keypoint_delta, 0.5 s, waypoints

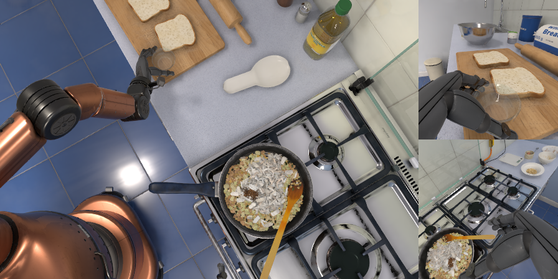R 55 805 -141, 23 66 71, 69 41 -60, 81, tips 13 -10 103, 18 89 104, 3 90 105, -11 90 102. L -145 1168 442, 63 64 45, 58 0 -82, 81, tips 13 8 104, 18 -87 105, 3 -86 105, -11 -86 102. Camera 1212, 0 99 17, 100 0 0

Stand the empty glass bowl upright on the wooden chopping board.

R500500500 L498496499t499502499i500498499m500497500r500496500
